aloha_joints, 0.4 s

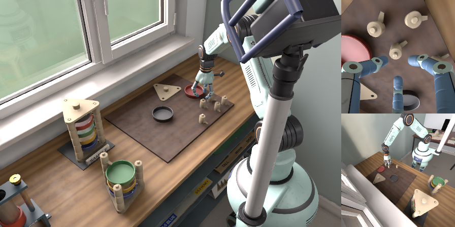R joints 28 41 92 3 43 -143, 484 -263 106, 0 -1 -100, -40 92 -1, 42, tips 0 -29 147, 25 14 146, -25 15 146. Torso joints 318. Base. Camera -195 761 1041, 50 -56 -66, -74 -67 2
[0.490, 0.722, 1.599, 0.044, 0.752, -2.500, 0.29, 0.000, -0.029, 0.147, 0.025, 0.014, 0.146, -0.025, 0.015, 0.146, 0.318, 0.000, 0.000, 0.000]

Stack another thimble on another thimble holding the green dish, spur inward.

[0.504, 0.755, 1.582, 0.040, 0.730, -2.511, 0.29, 0.000, -0.029, 0.146, 0.025, 0.014, 0.146, -0.025, 0.014, 0.146, 0.318, 0.000, 0.000, 0.000]
